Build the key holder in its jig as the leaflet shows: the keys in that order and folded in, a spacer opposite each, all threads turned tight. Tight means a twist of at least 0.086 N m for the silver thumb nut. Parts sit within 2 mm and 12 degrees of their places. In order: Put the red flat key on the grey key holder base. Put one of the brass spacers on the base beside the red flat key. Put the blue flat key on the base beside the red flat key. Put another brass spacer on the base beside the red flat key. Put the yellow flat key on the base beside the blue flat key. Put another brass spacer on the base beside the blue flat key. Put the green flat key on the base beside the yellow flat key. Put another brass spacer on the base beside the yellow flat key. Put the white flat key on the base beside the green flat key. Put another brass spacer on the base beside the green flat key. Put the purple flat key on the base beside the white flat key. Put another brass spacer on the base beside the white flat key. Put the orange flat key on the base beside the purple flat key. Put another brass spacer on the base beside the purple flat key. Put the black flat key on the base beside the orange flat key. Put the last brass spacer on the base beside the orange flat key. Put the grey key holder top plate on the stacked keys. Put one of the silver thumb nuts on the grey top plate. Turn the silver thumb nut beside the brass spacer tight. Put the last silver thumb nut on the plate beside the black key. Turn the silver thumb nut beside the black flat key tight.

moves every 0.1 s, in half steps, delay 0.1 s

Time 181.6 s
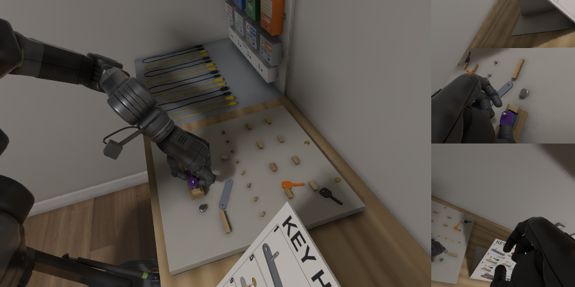C545 R457493312500600499600500500011t518529606i517565608m506544574r490540566l479539560e443472239 L475618339499600501409499540016t517475606i517431608m506456574r490460566l479461559e411584414

L499504497
hold
hold
Li500501500
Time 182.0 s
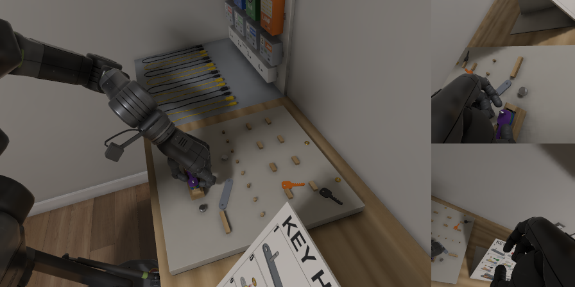C545 R457492312500600499600500500011t518529606i517565608m506544574r490540566l479539560e443472239 L475619339499600501409499540016t517475606i517431608m506456574r490460566l479461559e411584414

Lt500495500i500505500
hold
L501498498i500505500
Lt500499500i501505500
Lt500502500i500501500
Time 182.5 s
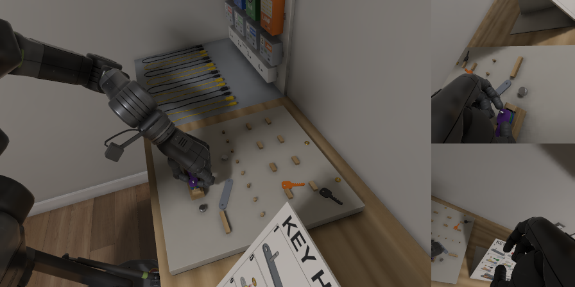C545 R457492313500600499600500500011t518529606i517565608m506544574r490540566l479539560e443472239 L475619339499600501409499540011t517472607i518436608m506456574r490460566l479461559e411584414

Lt500499499i500502498
Lt501496498i501504497m500500497r500500497l500500498
Lt501493497i501507497
Lm500500497r500500497l501500497
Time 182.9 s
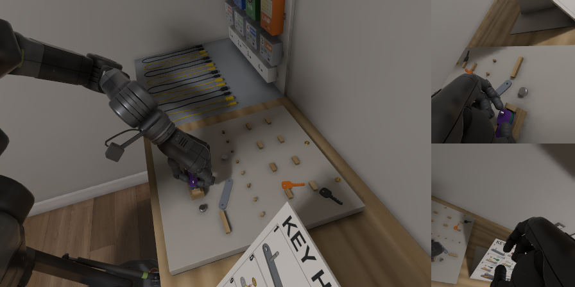C545 R457492312500600499600500500011t518529606i517565608m506544574r490540566l479539560e443472239 L475619339499600501409499540011t518472607i518437608m506456572r490460564l479461558e411584414

Lm500500497r500500497
Lm500500497l501499498
Lm500500497r500500497l500500498
hold
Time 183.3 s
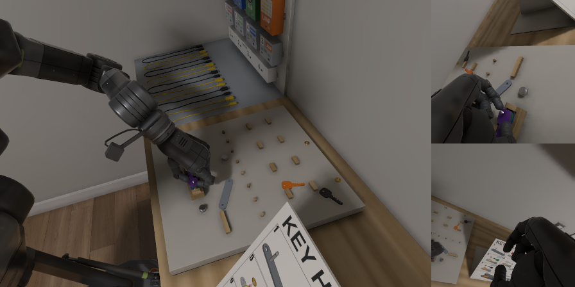C545 R457492313500600499600500500011t518529606i517565608m506544574r490540566l479539560e443472239 L475619339499600501409499540010t518472607i518436608m506456568r490460560l479460555e411584414

L499498497500502500500t500494497m500500497r500499497l500500498
L501498498500510500500
L501498498498516499500m500500497r500499498l500499498
L503498499498520499500
L501498498500520500500
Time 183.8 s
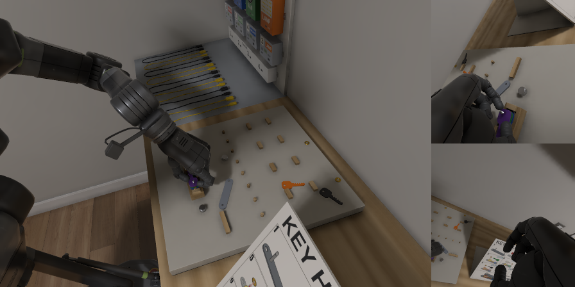C545 R457492312500600499600500500011t518529606i517565608m506544574r490540566l479539560e443473239 L475619339499600501411499545010t518472607i518436608m506456565r490459558l479460553e411583415

Lm500499498r500499499l500499499
L499498497500506500500
hold
Lr499499499
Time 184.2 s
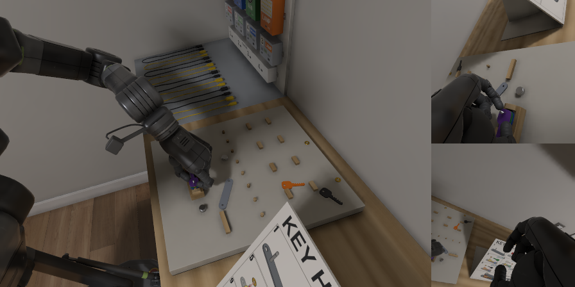C545 R457493312500600499600500500011t518529606i517565608m506544574r490540566l479539560e443473239 L475619339499600501415499553011t518472607i518436608m506455563r490458557l478459551e411581416

hold
hold
L501500498t500496498i501506498
Lt500499499i500502499
Lt500501500i500499500
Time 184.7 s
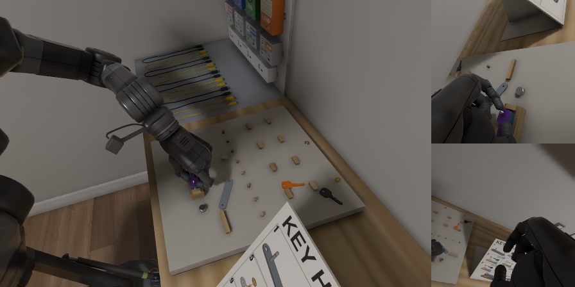C545 R457492312500600499600500500011t518529606i517565608m506544574r490540566l479539560e443472239 L476619339499600500416499554011t518472607i518436608m506455562r490458556l478458551e411581416

Lt500502500i500498500
Lt500503500i500497500
Li499496500m500501504r500501502l500501501
Lm500501506r500502506l500500503
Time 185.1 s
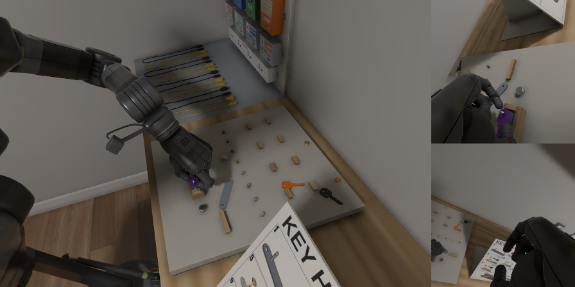C545 R457492312500600499600500500011t518529606i517565608m506544574r490540566l479539560e443473239 L476619339499600500416499554014t518474607i518434608m506455562r490458556l478458551e411581416

Lm500500506l500501503
L499492497m500500506l501503504
L499476497i500500499m500500505r500500502l501502504
L501458498m500501505r500500502l501501503
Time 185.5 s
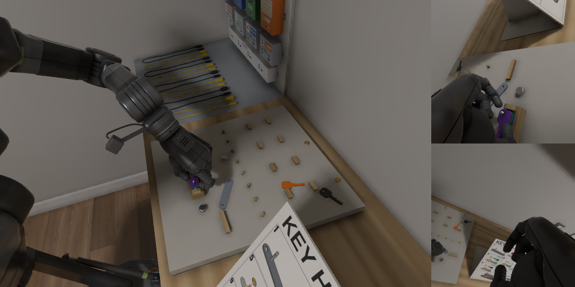C545 R457492313500600499600500500011t518529606i517565608m506544574r490540566l479539560e443472239 L475619339499600500416499554016t518475607i517432608m506456570r490460562l478461556e411581416

L505448498t499500500r500500502
L516450497500502500500r500500502l501500502
L541466497500504500500r500500502
L573486498500508500500
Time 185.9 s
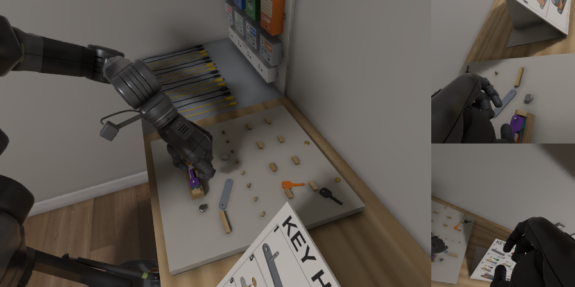C545 R457492312500600499600500500011t518529606i517565608m506544574r490540566l479539560e443472239 L479609339500600500416499555015t517475607i517432607m506457574r490460565l479461559e417578416

L605498496500510500500r500500501l500500501
L628500496500512500500
L637500497500512500500
L637506497500512500500
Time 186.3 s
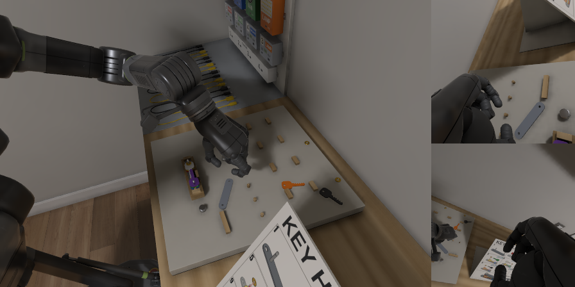C545 R457493312500600499600500500011t518529606i517565608m506544574r490540566l479539560e443472239 L502609339499600500421499561015t517475607i517432607m506457574r490460566l479461560e430578407

L630530498500512500500
L617554498501512498500
L589564499501508498500
L556554498501506498500
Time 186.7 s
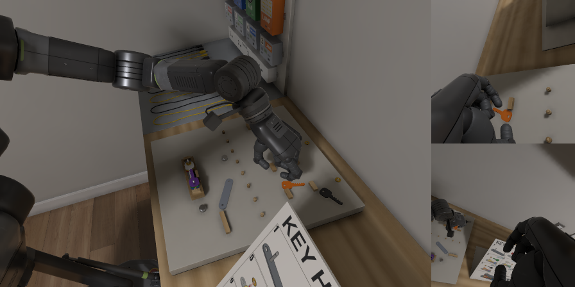C545 R457493312500600499600500500011t518529606i517565608m506544574r490540566l479539560e443472239 L523616339498600500425498566015t517475607i517432607m506457574r490460566l479461560e440576398

L524530498
L506512500
L498500499
hold
